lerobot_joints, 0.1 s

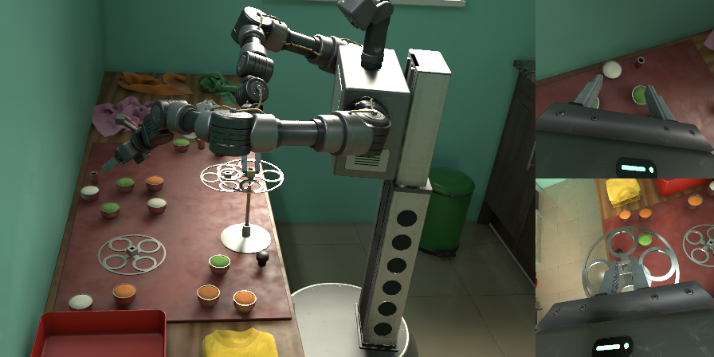R joints 111 -15 -96 92 -33 6 -68, 364 303 237, -8 70 -71, 99 11 0, 22. L joints 99 29 -107 82 -40 -13 -62, 754 170 145, 65 -28 -71, -40 -92 0, 73. Torso joints 661. Base. Camera 321 1813 1083, 0 -87 -50, -100 -4 8
{"right_j1.pos": 111.3, "right_j2.pos": -15.2, "right_j3.pos": -96.2, "right_j4.pos": 91.7, "right_j5.pos": -33.2, "right_j6.pos": 6.1, "right_j7.pos": -67.9, "right_grip.pos": 20, "left_j1.pos": 99.0, "left_j2.pos": 29.1, "left_j3.pos": -106.9, "left_j4.pos": 81.7, "left_j5.pos": -39.5, "left_j6.pos": -12.8, "left_j7.pos": -62.3, "left_grip.pos": 67, "t1.pos": 661.5, "forward.pos": 0.0, "left.pos": 0.0, "turn_left.pos": 0.0}

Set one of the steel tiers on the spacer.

{"right_j1.pos": 110.6, "right_j2.pos": -15.1, "right_j3.pos": -96.7, "right_j4.pos": 92.0, "right_j5.pos": -32.8, "right_j6.pos": 5.5, "right_j7.pos": -68.3, "right_grip.pos": 11, "left_j1.pos": 99.0, "left_j2.pos": 29.0, "left_j3.pos": -106.9, "left_j4.pos": 81.7, "left_j5.pos": -39.5, "left_j6.pos": -12.8, "left_j7.pos": -62.3, "left_grip.pos": 67, "t1.pos": 661.5, "forward.pos": 0.0, "left.pos": 0.0, "turn_left.pos": 0.0}
